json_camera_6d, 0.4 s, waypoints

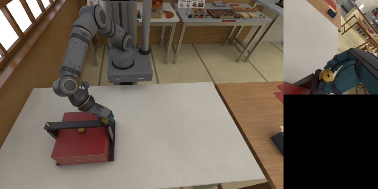R -152 111 600, -4 64 77, 96 24 -15, 22, tips 11 19 104, 21 53 105, 6 54 105. Base. Camera 754, 4 -64 -77
{"arm": {"position": [-0.152, 0.111, 0.600], "rotation": [0.280, -0.731, 0.622, 0.959, 0.243, -0.147], "gripper": 0.022, "thumb": [0.011, 0.019, 0.104], "index": [0.021, 0.053, 0.105], "middle": [0.006, 0.054, 0.105]}, "base": [0.000, 0.000, 0.000]}

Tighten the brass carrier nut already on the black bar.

{"arm": {"position": [-0.153, 0.110, 0.601], "rotation": [0.962, -0.184, 0.200, 0.269, 0.751, -0.603], "gripper": 0.007, "thumb": [0.015, 0.036, 0.100], "index": [0.019, 0.045, 0.103], "middle": [0.005, 0.047, 0.102]}, "base": [0.000, 0.000, 0.000]}
